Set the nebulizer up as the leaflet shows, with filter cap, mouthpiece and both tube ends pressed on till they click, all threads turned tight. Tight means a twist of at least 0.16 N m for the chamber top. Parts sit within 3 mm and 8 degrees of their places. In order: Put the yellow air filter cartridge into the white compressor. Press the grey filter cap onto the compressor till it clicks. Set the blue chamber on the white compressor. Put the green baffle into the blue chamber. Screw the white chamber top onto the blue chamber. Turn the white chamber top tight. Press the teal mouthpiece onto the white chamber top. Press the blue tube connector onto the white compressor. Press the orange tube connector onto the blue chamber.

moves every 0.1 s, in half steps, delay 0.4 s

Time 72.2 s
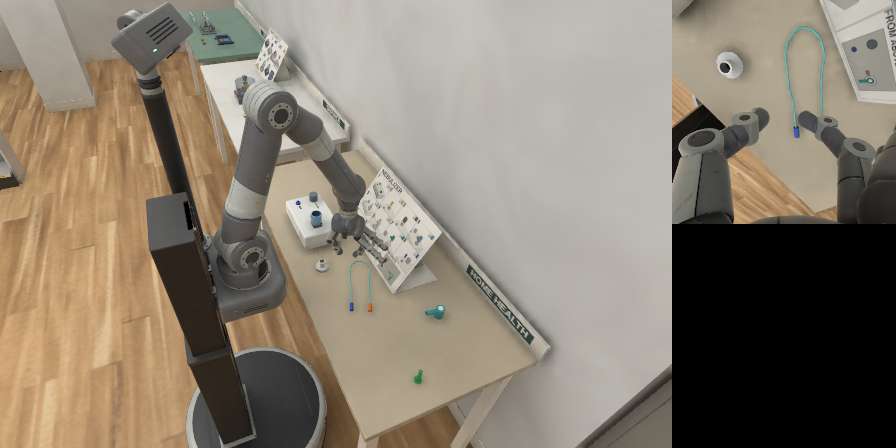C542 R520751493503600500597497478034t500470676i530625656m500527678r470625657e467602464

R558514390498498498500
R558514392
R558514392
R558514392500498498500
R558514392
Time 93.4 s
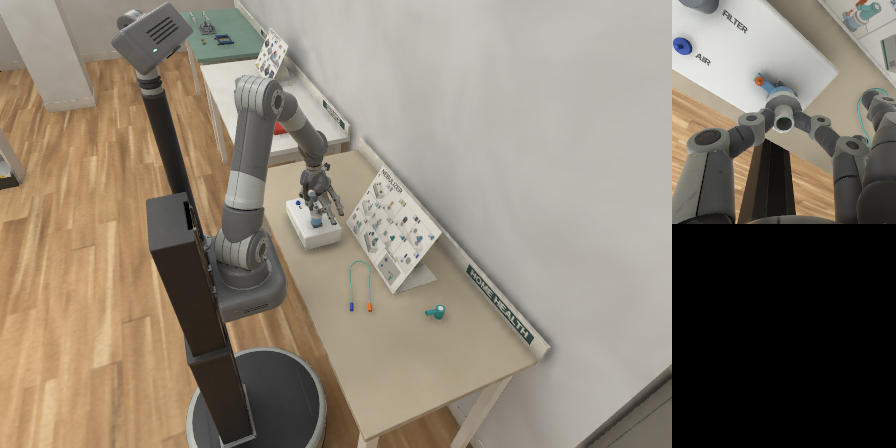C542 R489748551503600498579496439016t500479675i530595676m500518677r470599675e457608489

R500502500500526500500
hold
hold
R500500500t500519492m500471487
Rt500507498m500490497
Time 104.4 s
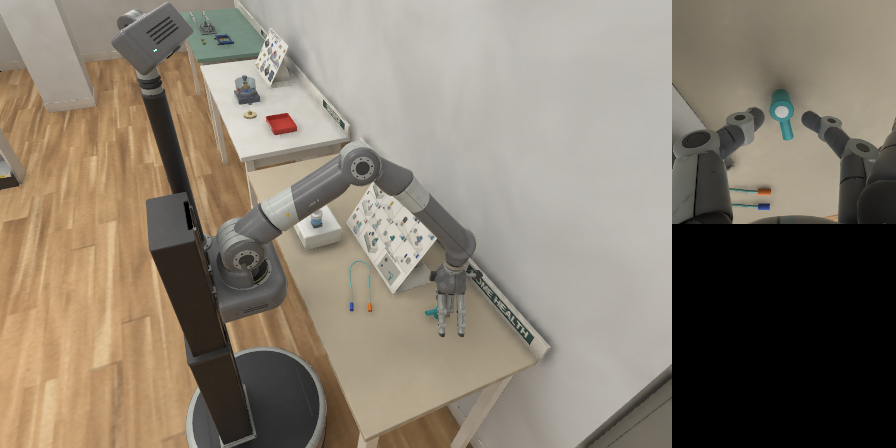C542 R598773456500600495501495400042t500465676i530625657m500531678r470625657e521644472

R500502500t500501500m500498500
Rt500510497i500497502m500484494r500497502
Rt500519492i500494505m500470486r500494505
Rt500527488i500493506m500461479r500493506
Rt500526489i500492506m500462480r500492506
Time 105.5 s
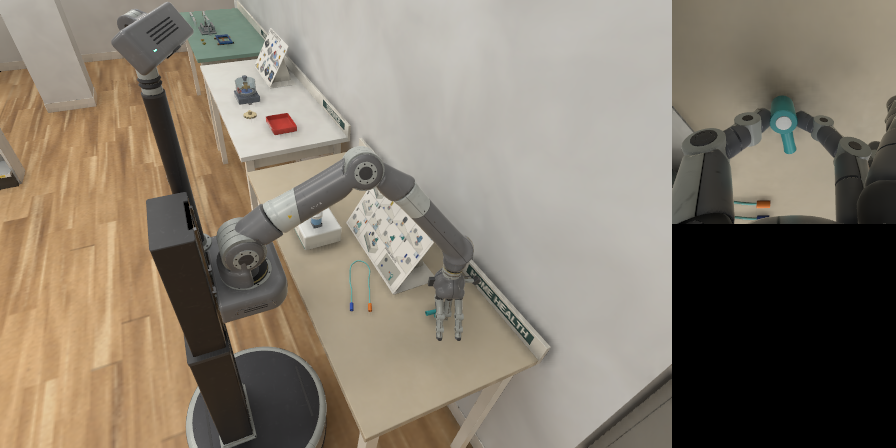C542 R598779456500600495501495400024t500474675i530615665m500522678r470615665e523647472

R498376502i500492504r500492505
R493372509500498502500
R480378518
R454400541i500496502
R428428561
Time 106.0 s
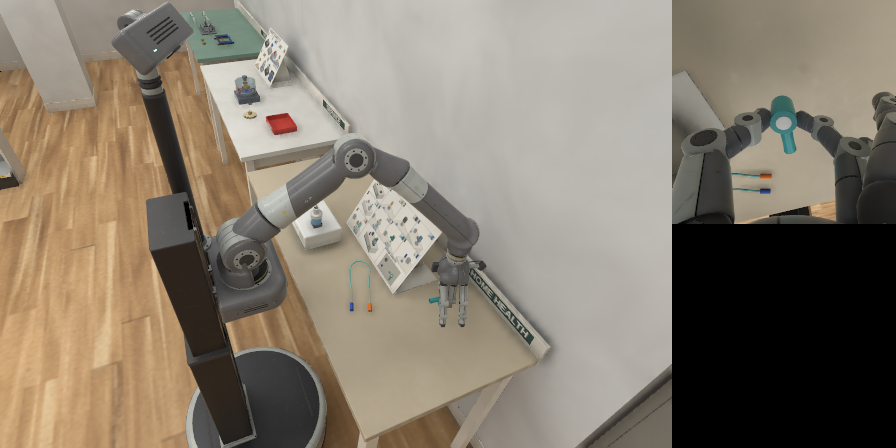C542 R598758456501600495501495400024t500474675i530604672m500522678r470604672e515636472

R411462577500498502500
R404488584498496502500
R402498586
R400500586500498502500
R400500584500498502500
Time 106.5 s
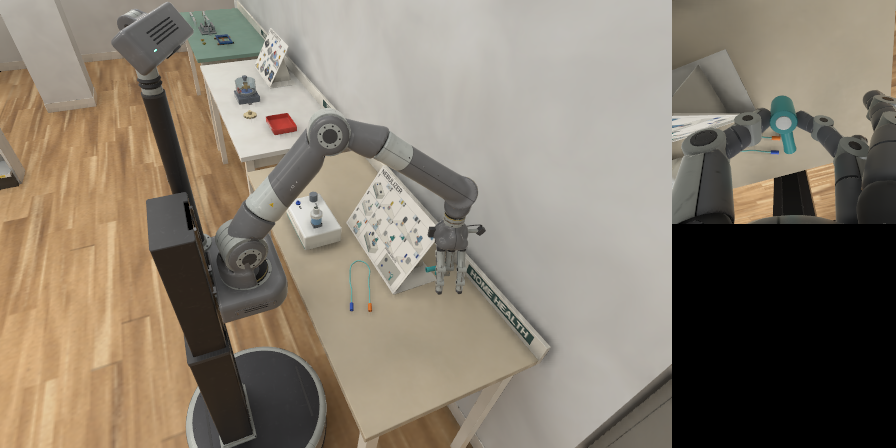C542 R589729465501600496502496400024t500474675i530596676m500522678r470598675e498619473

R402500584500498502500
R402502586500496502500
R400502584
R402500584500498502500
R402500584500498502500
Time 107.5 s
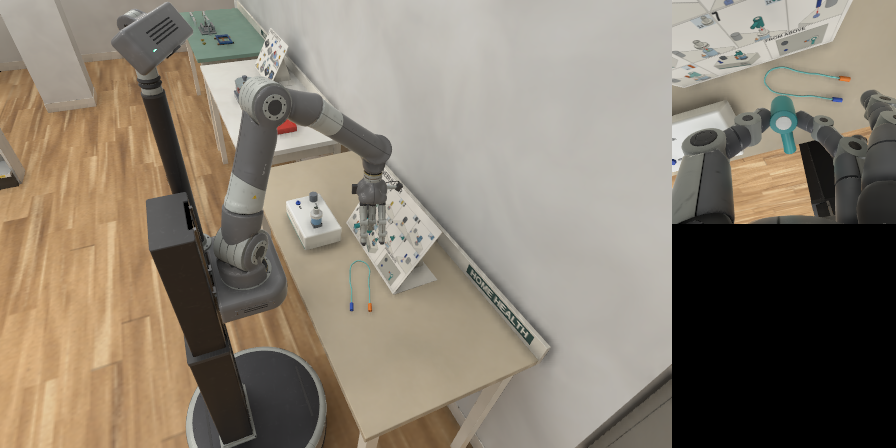C542 R534727512501600495506495400024t500474675i530594677m500522678r470598675e462603475

R413502575500498500500
R424506564
R435510554502498502500
R452514543
R465520530500498502500
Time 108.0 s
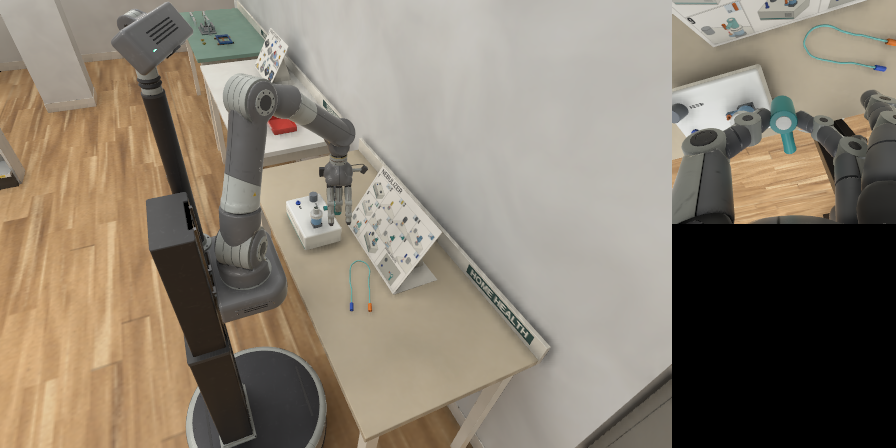C542 R507727536501600495508495400024t500474675i530594677m500522678r470598675e453603477

R480522518
R491518509
R498510502502500500500
hold
hold
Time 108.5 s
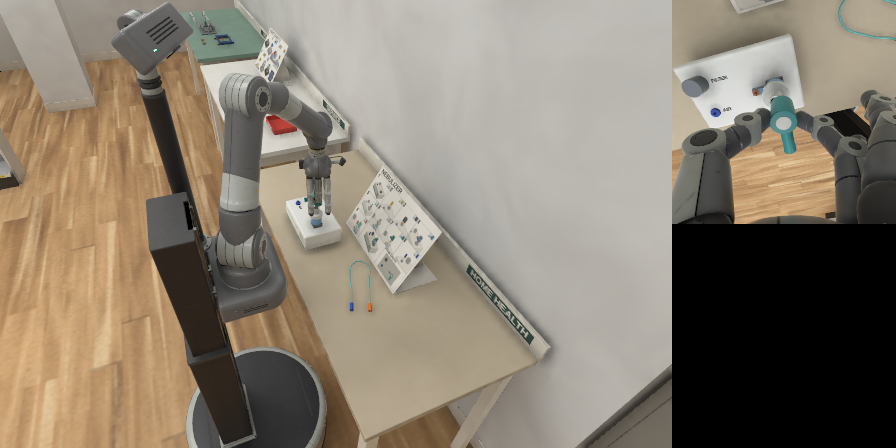C542 R490731549501600495510495401024t500474675i530594677m500522678r470598675e450605483

hold
hold
R500504500500498500500
R502510500500494500500
R502516500
R500518500
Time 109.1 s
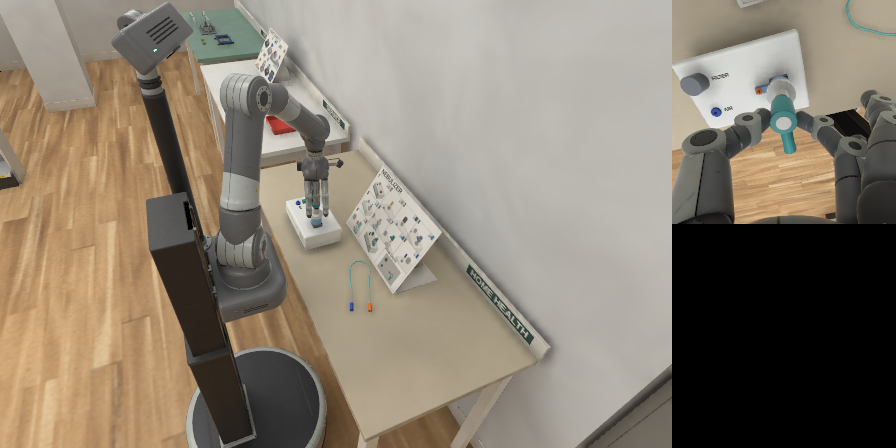C542 R489734551501600495510495401024t500474675i530594677m500522678r470598675e450605485

R500514500
R500508500
R500506498
R500508498
R500510498
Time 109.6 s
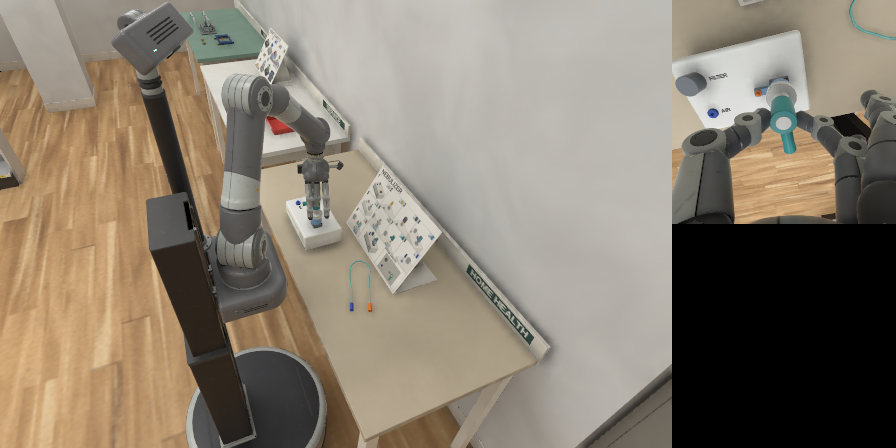C542 R489737551501600495513495401024t500474675i530594677m500522678r470598675e450606487

R500510500
R500510500
R500510500
R500510498
R500510498
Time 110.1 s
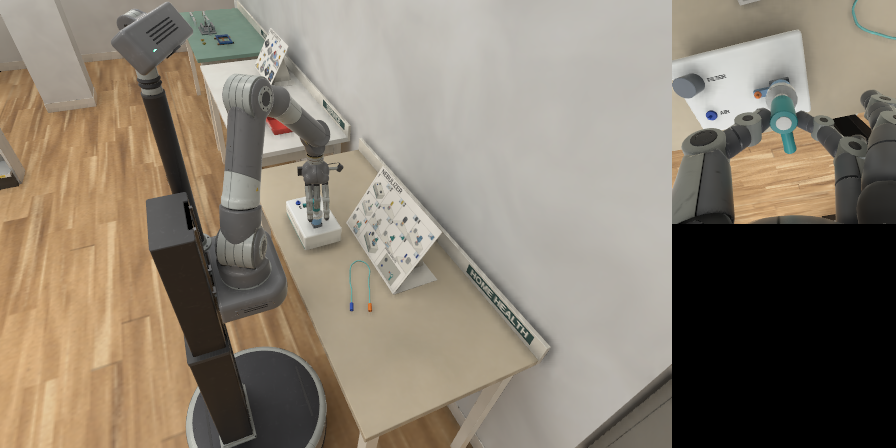C542 R489739551501600495513495401024t500475675i530594677m500522678r470598675e451607488

R498510500
R498512500
R500512498
R500512498
hold
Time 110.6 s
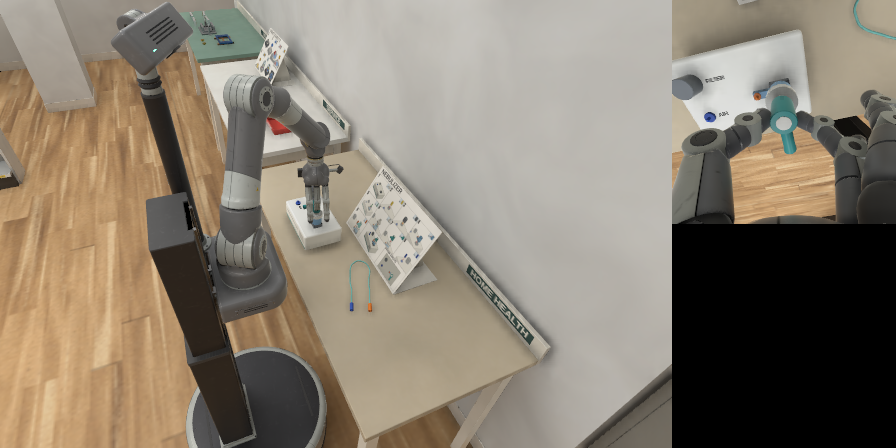C542 R489740551501600495513495401024t500475675i530594677m500522678r470598675e451607489

hold
R498514500
R498516500
R500516500
R500514498
R500516498
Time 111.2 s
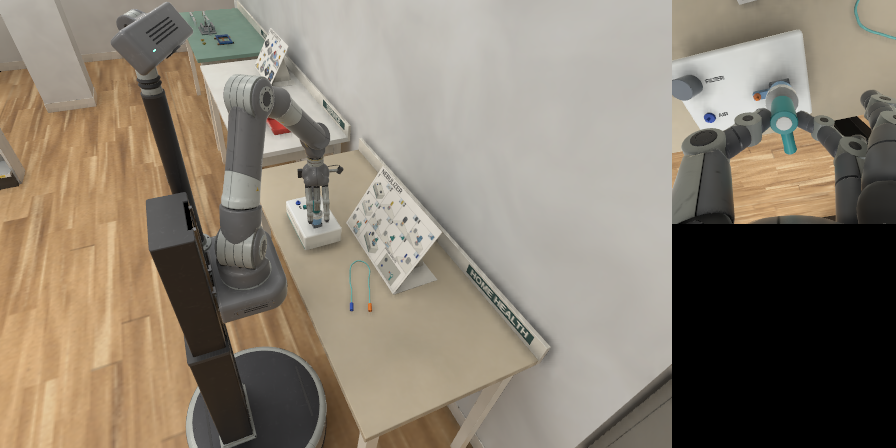C542 R489741551501600496513495401024t500475675i530594677m500522677r470598675e451607489

R498518498
R498518498
hold
R500520498
hold
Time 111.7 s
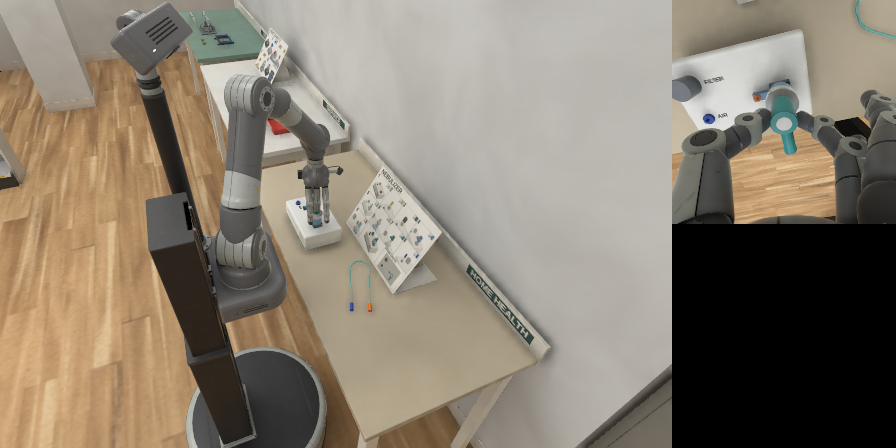C542 R489742551501600496513496401024t500475675i530594677m500522677r470598675e451608490

hold
R498512498t500519493m500469487
R498506498t500506498m500489497
R500504500t500499500m500501500
Rt500498500m500502500
Rt500497500m500503500
Rt500496500m500503500
Rt500492500i500515492m500508500r500513492
Rt500493501i500520488m500507500r500519488
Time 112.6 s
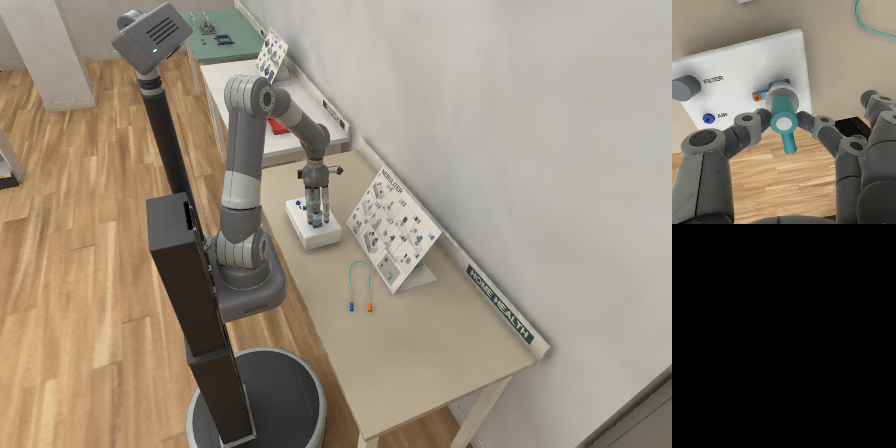C542 R489742551501600495513495401026t500474675i530594677m500523678r470598675e451608490

Rt500496501i500521487r500520487
Rt500496502i500513491m500505501
Rt500483506i500508494m500517505r500507495
Rt500462506i500507495m500533505r500505496
Rt500448500i500507494m500548500r500505496
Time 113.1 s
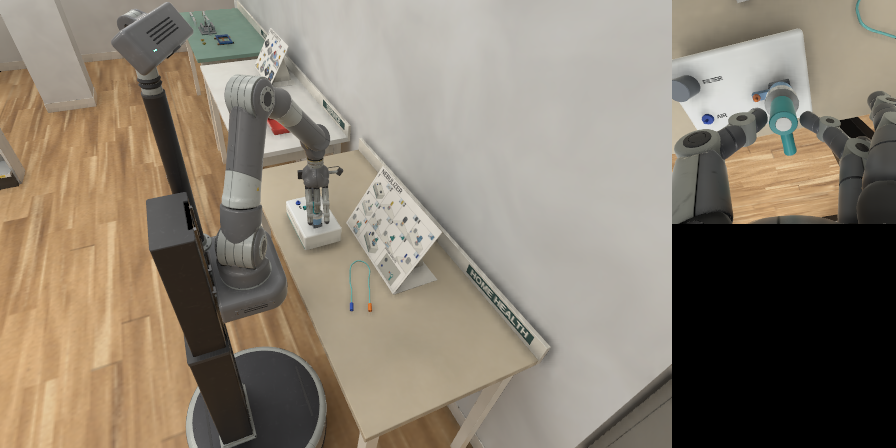C542 R489742551501600495513495401040t500467675i530605671m500531678r470607670e451608490

Rt500455496m500543496
Rt500472494i500502498
Rt500487496m500513497r500502498
Ri500503497
Ri500505496
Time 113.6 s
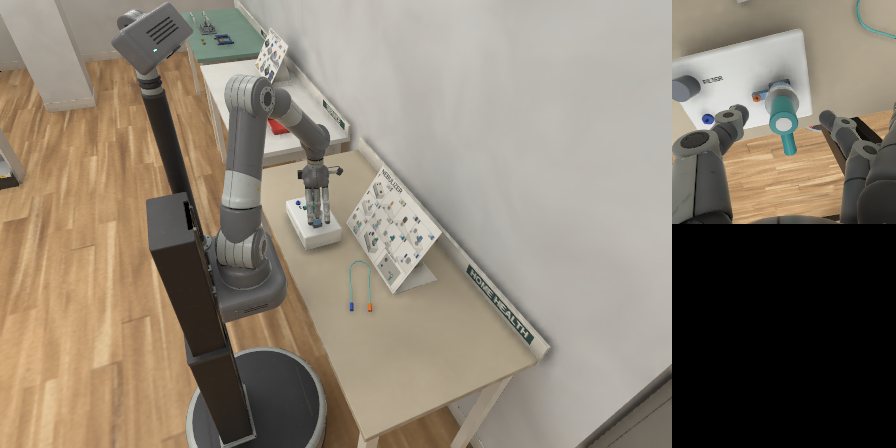C542 R489742551501600495513495401103t500436682i530623659m500562683r470622659e451608490

R500492498t500507499i500504497m500492500
R500478498t500511499m500488500
R505458491500504500500
R516440478500508500500t500509499m500490499
R536442454500516500500t500508499m500490499
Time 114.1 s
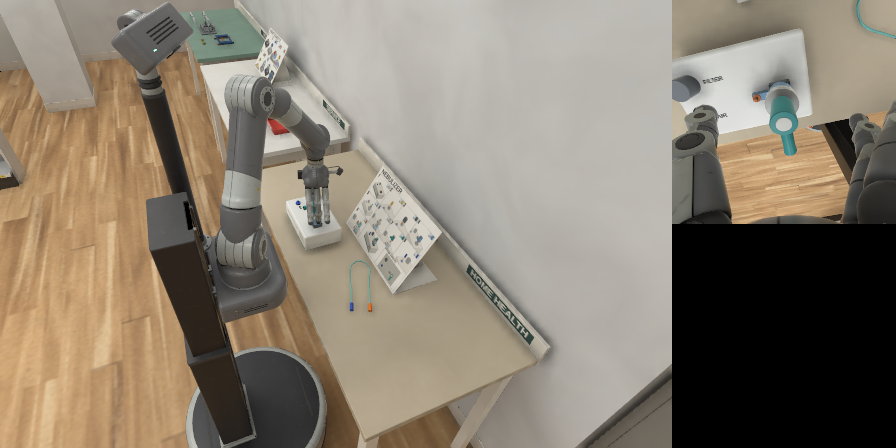C542 R489742551501600495513495401152t500408677i530620661m500591678r470622659e451608490

R557460424500526498500t500508500m500489500
R569480405498532498500t500507500m500488500
R573494401498534498500t500507500m500488500
R573500401500534496500t500507500m500488500
R573502401498534496500t500507500m500488500
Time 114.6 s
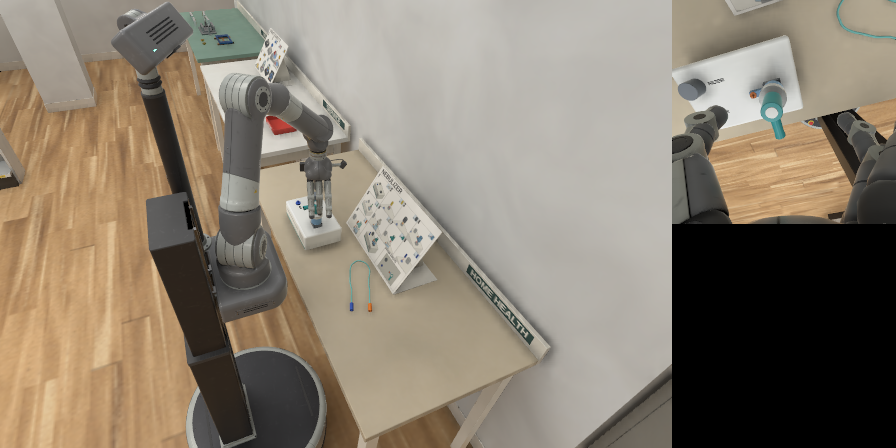C542 R493730545501600496506496400128t500422676i530625657m500574678r470622659e450603480

R573502401498534498500t500508500m500488500
R575502402498534498500t500508499m500488497
R573502403498534496500t500509500m500488492
R573502401498534496500t500510500m500488487
R573502401498532496500t500510500m500488485
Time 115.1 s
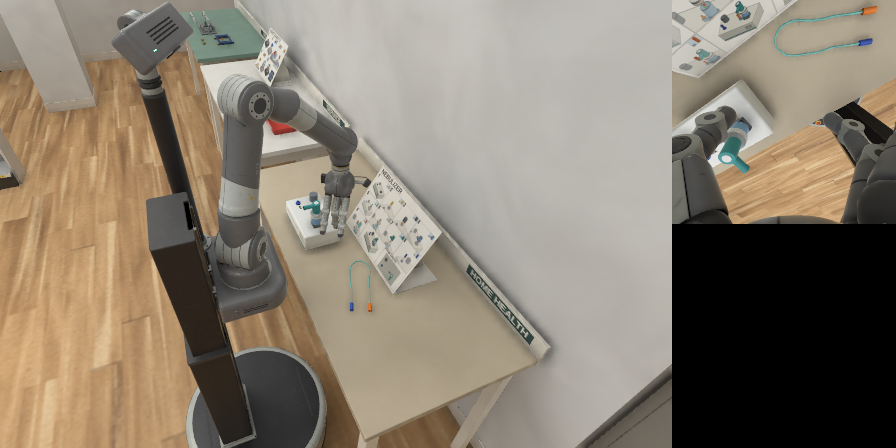C542 R513728518502600495474496404102t500432676i530625657m500557678r470622659e453600468

R575502400498532496500t500510500m500489489
R571502405496534496500t500510496m500497494
R566502413496532496500t500512490m500498498
R559502422498526496500t500512486m500498500
R552500433498522496500t500512485
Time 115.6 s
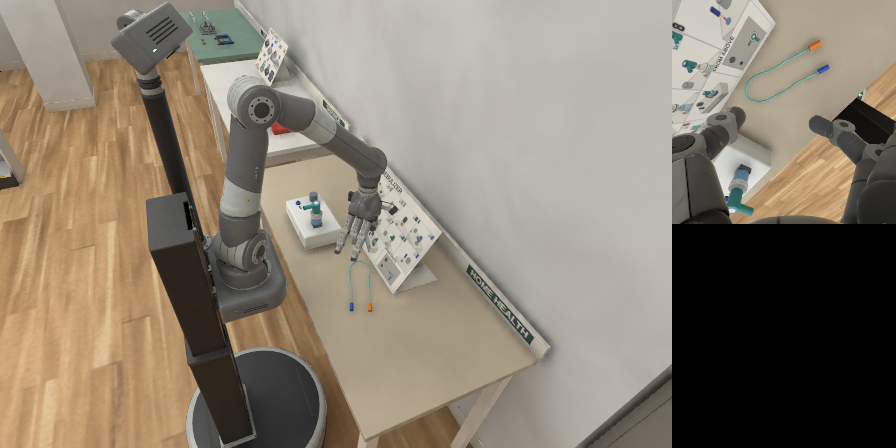C542 R534728490502600494444496417070t500444676i530625657m500537666r470622659e459600466

R541500444498520498500t500510490m500499500
R532500455498516498500t500504501i500498502m500493498r500501499
R525500467498510498500t500495504i500501500m500499500r500502498
R516500478500508498500t500499499
R509500487t500501496r500503497
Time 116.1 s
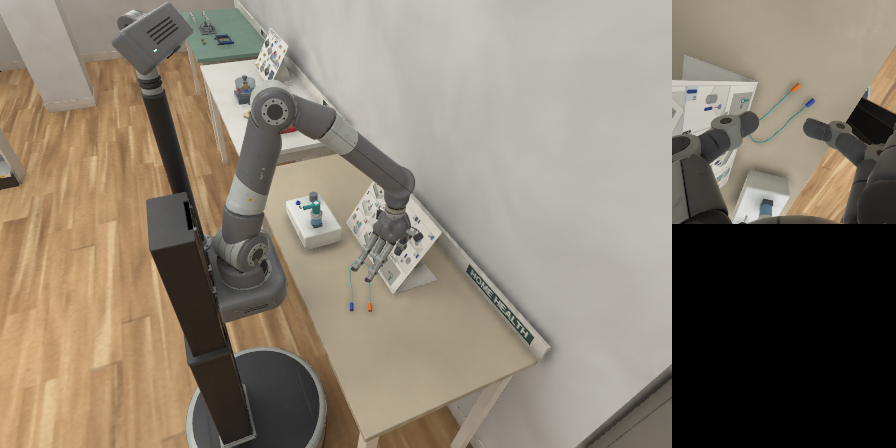C542 R551729467502600491423496436046t500462664i530625657m500530660r470622659e469604469

Rt500504496
Rm500501500
R500500500t500504499m500498499
Rt500502500m500501500r500505496
B500500497
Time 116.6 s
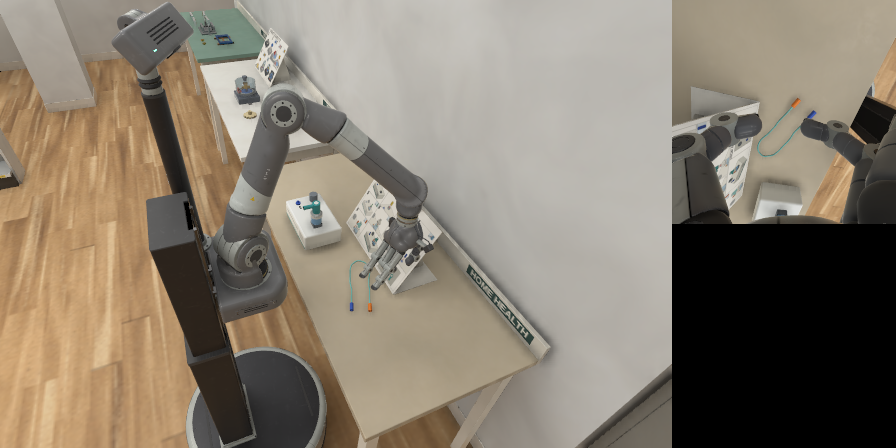C542 R557729459502600491417496444041t500464661i530625657m500528660r470621660e474606470

B500500490
Rr500501499 B500500479
B500500467
R501500496 B500500457
B500500449
B500500441
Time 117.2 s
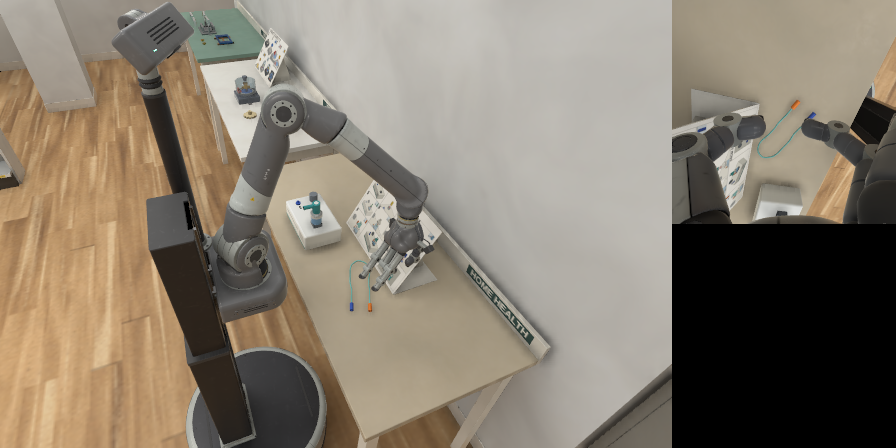C542 R558729457502600491416496445038t500468658i530624657m500529660r470625657e474606470

B500500434
B500500429
R499500498 B500500426
B500500424
B500500424
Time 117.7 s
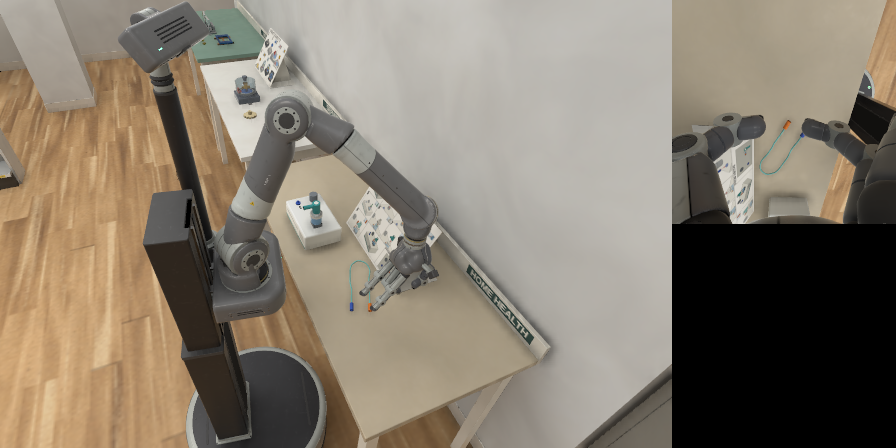C542 R559729433500600490408496461038t500468658i530624657m500529660r470625657e479606461

B500500426
B500500429
B500500433
B500500440
B500500448
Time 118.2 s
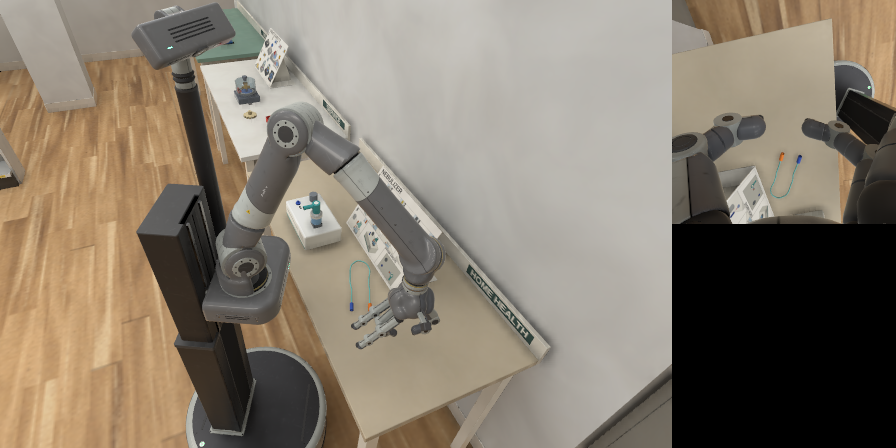C542 R551729396497600491401496489038t500468658i530624657m500529660r470625657e482606446

B500500456
R500500503 B500500466
B500500477
R502500501 B500500488
R502500501 B498500497
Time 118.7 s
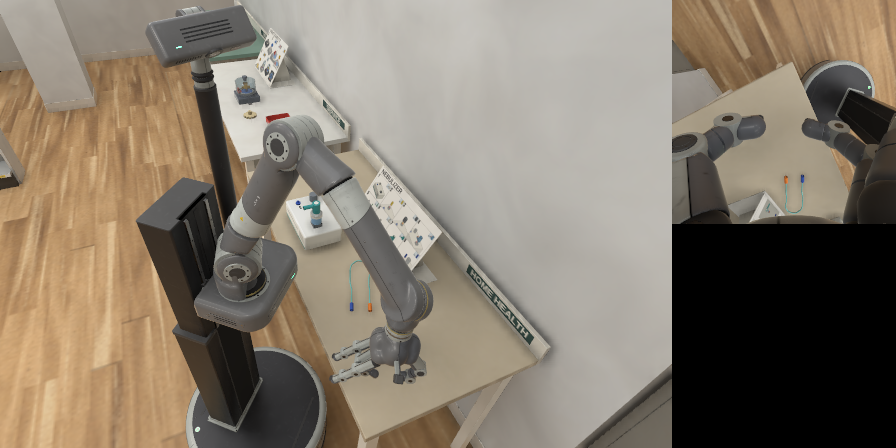C542 R536729367495600492401496513038t500468658i530624657m500529660r470625657e482606432

R502500501 B490500500
B479500501
B467500501
B458500501
B450500501
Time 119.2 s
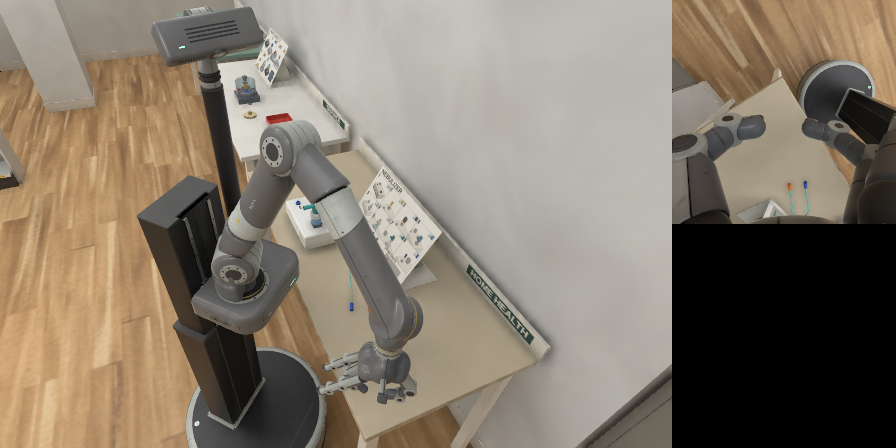C542 R530729359495600492402496521038t500468658i530624657m500529660r470625657e481606428

B444500501
B439500501
B436500501
B436500500
B438500500
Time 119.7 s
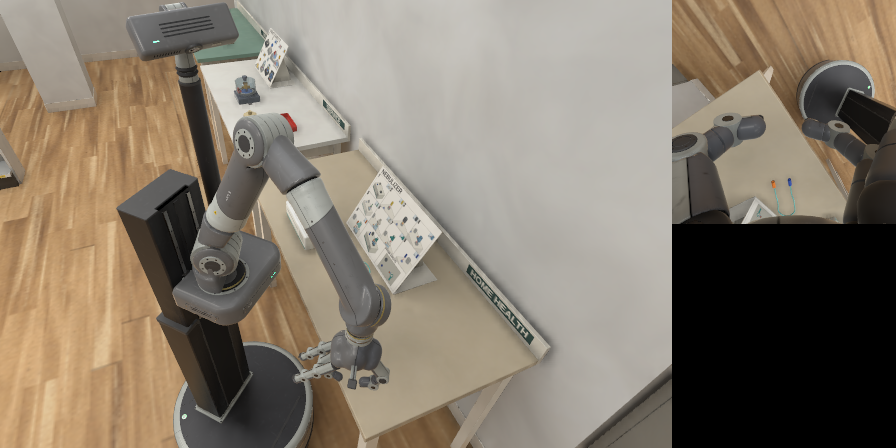C542 R513729368494600492402496521038t500468658i530624657m500529660r470625657e463606436

B441500501
B447500501
B455500500
B463500500
B473500500
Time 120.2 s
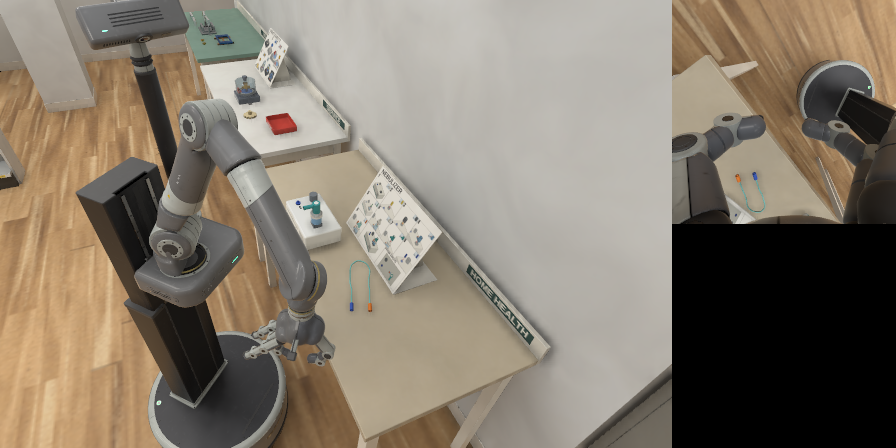C542 R481729383495600492402496521038t500468658i530624657m500529660r470625657e432606451

B484500500
B494500501
B500500507
B501500517
B500500529
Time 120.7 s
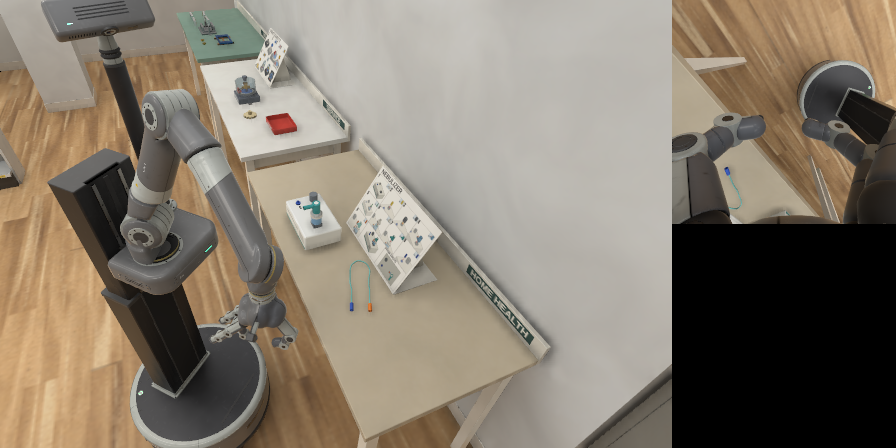C542 R460729393495600492402497521038t500468658i530624657m500529660r470625657e411606461

R499498504 B500500540
B500500549
B500500557
B500500563
R501500502 B500500569
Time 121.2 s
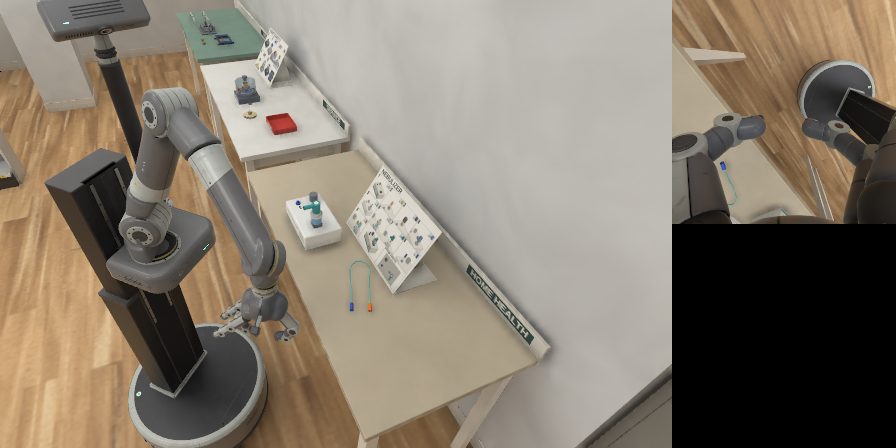C542 R463729399495600492401496516038t500468658i530624657m500530660r470625657e410606465

R501500502 B500500573
B500500576
B500500577
B500500576
B500500574
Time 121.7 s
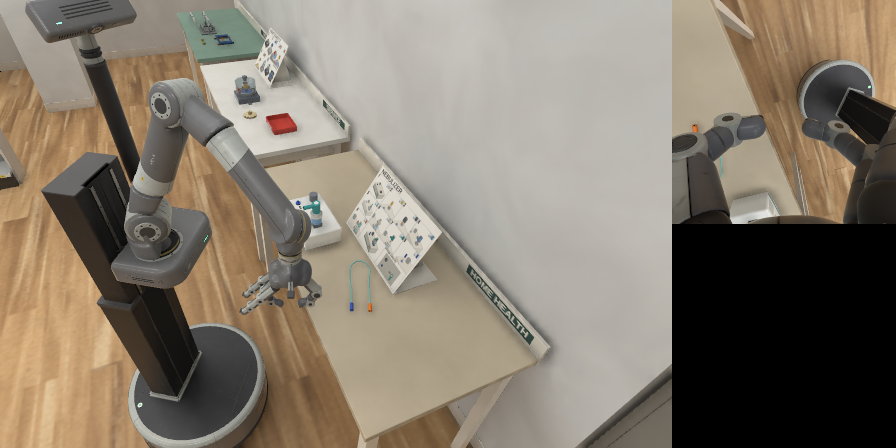C542 R477729425497600491400496493038t500468658i530624657m500530660r470625657e411606477

B500500570
B500500564
B500500557
B500500548
R500500498 B500500539
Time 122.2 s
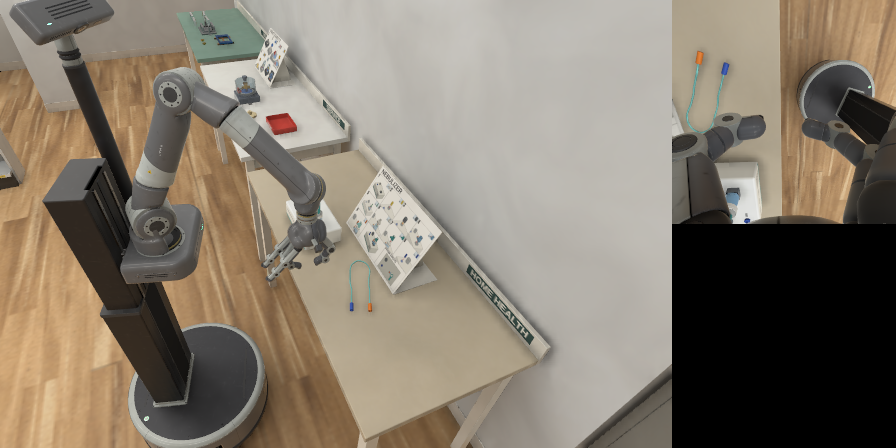C542 R486729463500600490407496464038t500468658i530624657m500530660r470625657e407606493

B500500530
B500500519
R502500498 B500500508
R502500496
hold
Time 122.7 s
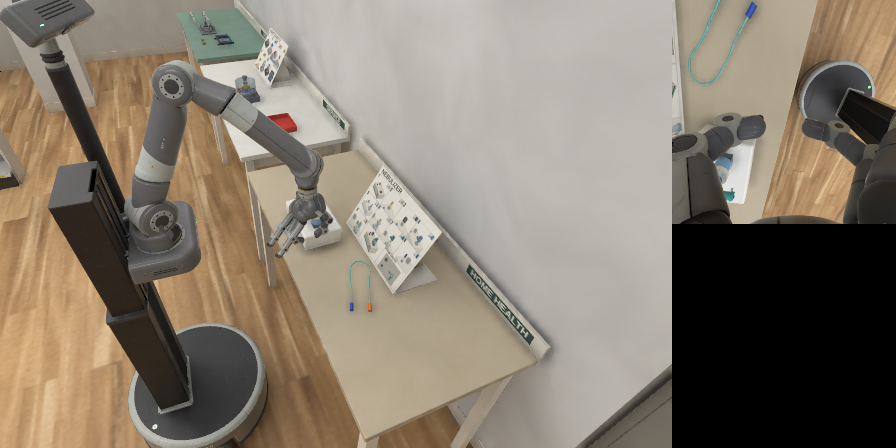C542 R485729490502600490416496446038t500468658i530624657m500530660r470625657e402606504

hold
hold
R512500497
R529498492
R553500486498504498500
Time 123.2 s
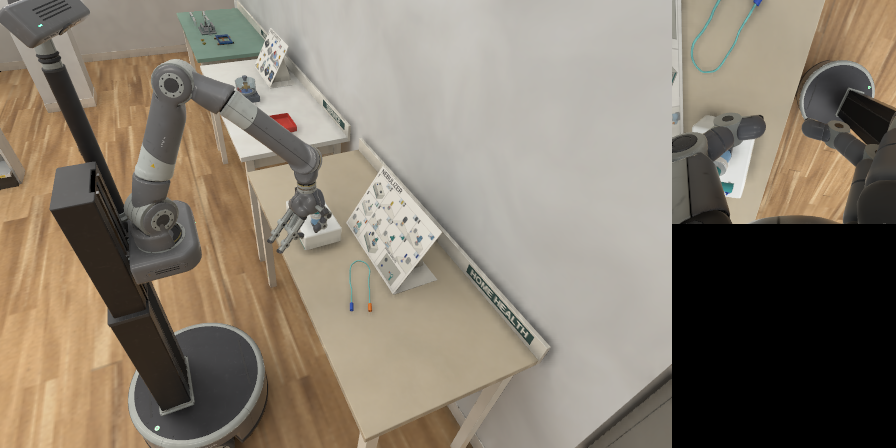C542 R485729494502600491418496443038t500468658i530624657m500530660r470625657e401606505

R571506479496510498500
R578526468494518496500
R577550460489526493500
R565570455485534493500
R551582454483538493500
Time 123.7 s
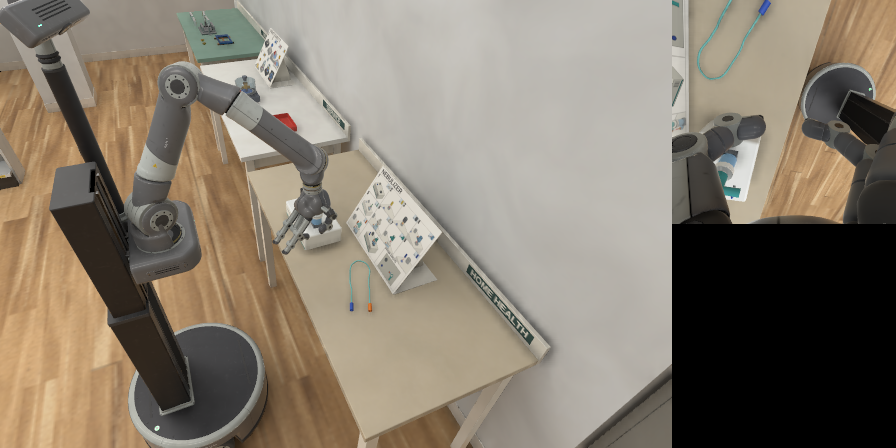C542 R492729493502599490417496444038t500468658i530624657m500530660r470625657e406608507

R543590455481538493500
R537592453481536493500
R533588455484532495500
R529580458486528495500
R525570464490522497500
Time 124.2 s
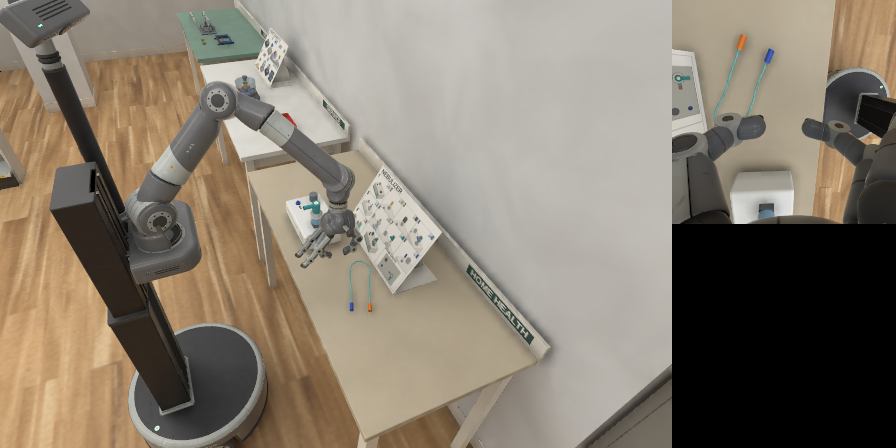C542 R510744481501598478405494469038t500468658i530624657m500530660r470625657e427626518

R522560470494514498500
R516550477496508498500
R511540483498504498500
R505528492498502498500
R502518498e506508496
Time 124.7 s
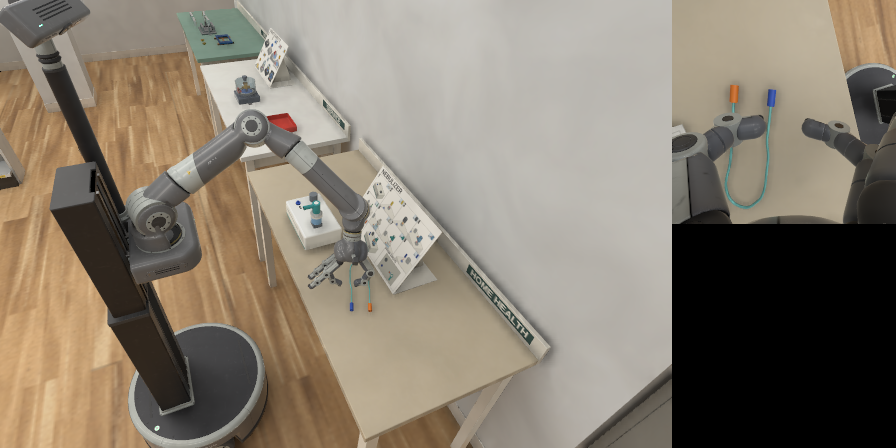C542 R519767469495594465400494498038t500468658i530624657m500530660r470625657e444651525

hold
R500500498
hold
R500500500
R500502500t500505500m500496500
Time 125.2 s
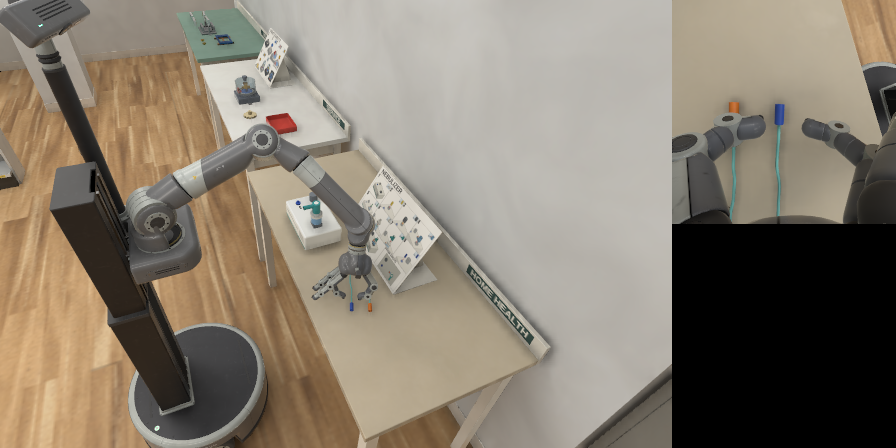C542 R522777465493593463400494503038t500468658i530624657m500530660r470625657e450660523

R500508500m500495500
R500518500t500505500
R500528498t500504500m500495500
R500532498m500495500
R500532498t500503500m500495500
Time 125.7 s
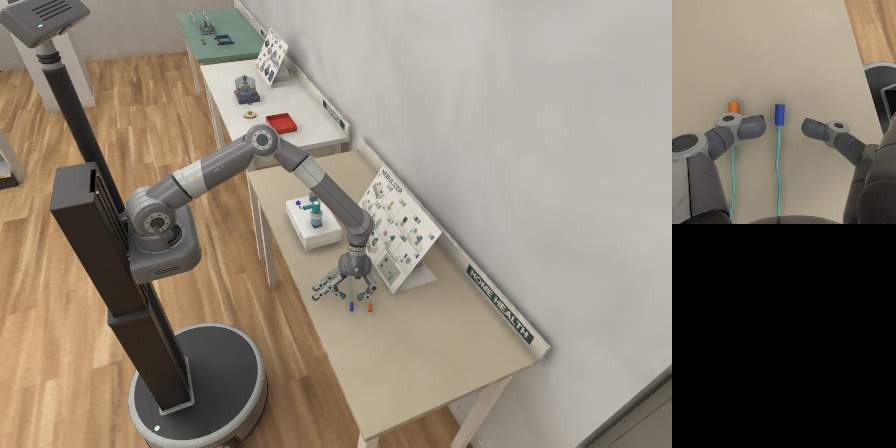C542 R522778465494593463400495503035t500470658i530624657m500528660r470625657e450660523

R500530500t500503499m500495500
R502524500t500504499m500495500
R502514500m500495500
Rt500504500m500495500
R498502500t500504500m500495500
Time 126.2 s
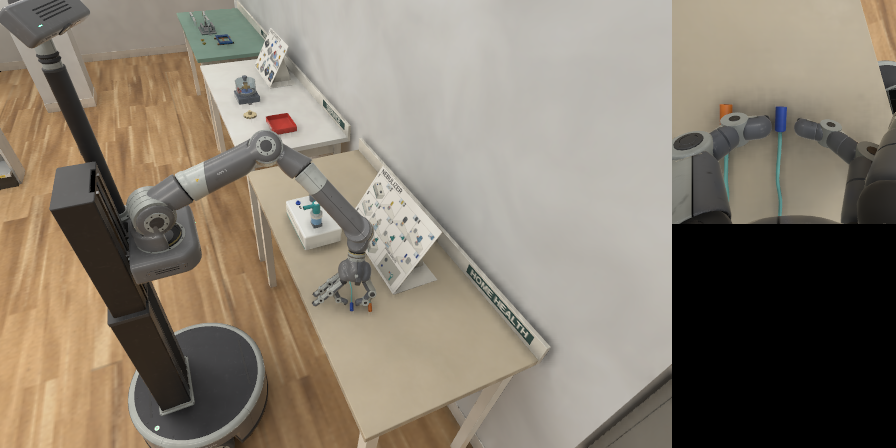C542 R522786465493593463400494503023t500475658i530624657m500521660r470625657e452665523

Rt500504500m500495500
Rt500504500m500495500
Rt500501500m500499500
Rt500504497i500499501m500491495r500497503
Rt500510494i500495504m500482489r500494505
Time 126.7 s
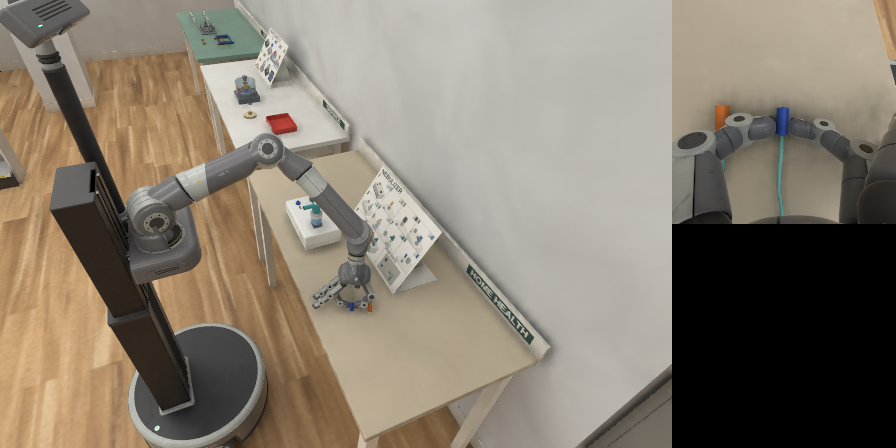C542 R522788465494593463400495503011t500480658i530624657m500514660r470625657e453667523

Rt500515491i500491507m500476483r500493506
R502496500t500511494i500491507m500481488r500492506
R502482498t500513493i500492506m500480487r500492506
R500460498t500514492i500492505m500478486r500492506
R496432502502496498500i500492505r500492506
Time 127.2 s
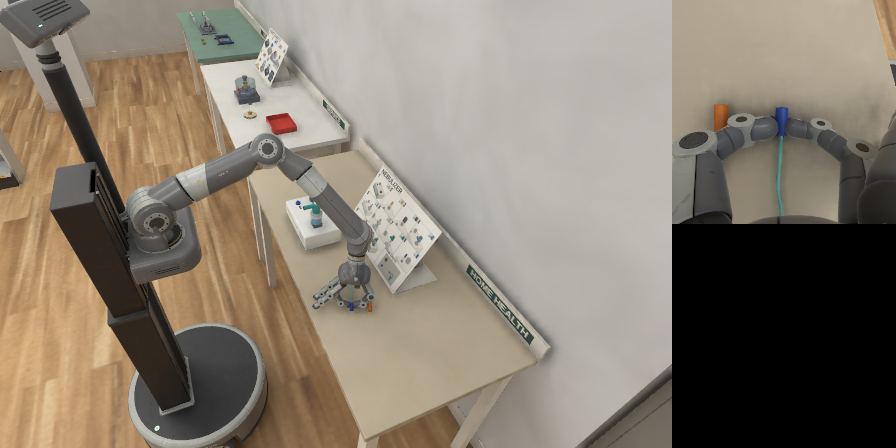C542 R522788465494593463400494503007t500481657i530621660m500511660r470623659e452667523

R496406506504488500500t500510495i500492505m500483490r500492505
R493392511508472501500t500508496i500492505m500487492r500492505e456416503
R487390513514456503500t500510495i500492505m500483490r500492505e447402492
R485394517518446505500t500512493i500492504m500481487r500492505
R485398515519440507500t500514492i500494503m500478486r500492505
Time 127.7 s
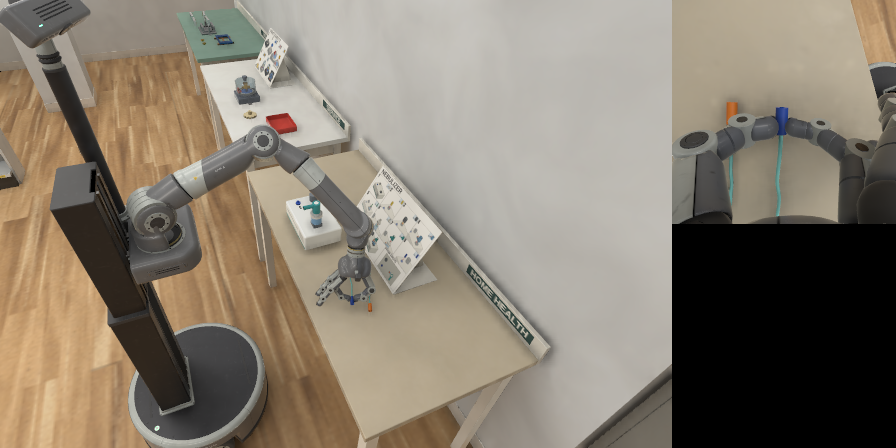C542 R522777465496593464400495500006t500482658i530608669m500511660r470612667e450661523

R485402515521434510500t500515491i500496502m500476484r500493503
R485406519521428514500t500516491i500496502m500475483r500496502
R487410519519426517500t500517490m500474482r500497501
R489414519518426521500r500497501
R491418517514424523500
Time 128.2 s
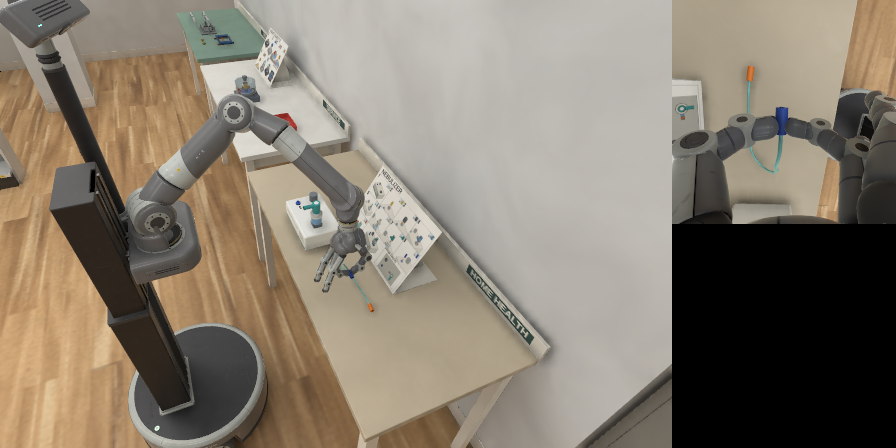C542 R519747470506598479412495452006t500482658i530598675m500511660r470600674e436633516

R491422517512424525500
R491424519508424527500
R492428521504424528500
R492430521500426528500
R492432521496426526500
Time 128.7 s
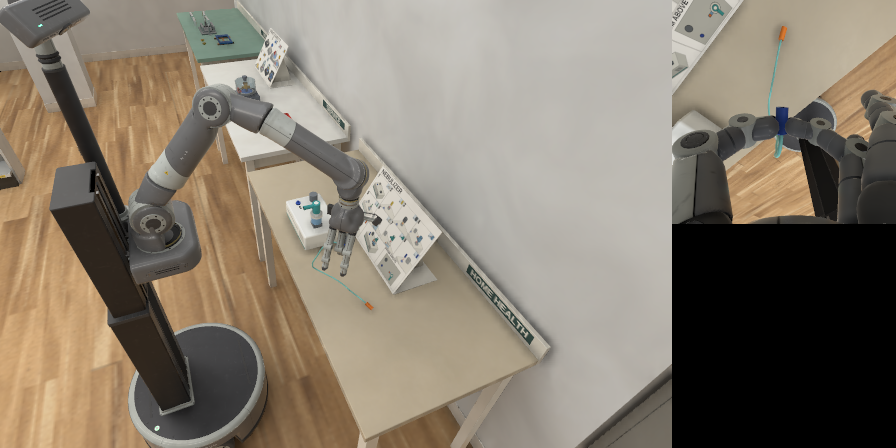C542 R515725475499600496461496408006t500482658i530595677m500511661r470595676e427618498

R492432521492424527500
R490432523488424525500
R490434525484424521500
R488432523479424520500
R486430523477424518500e467486539
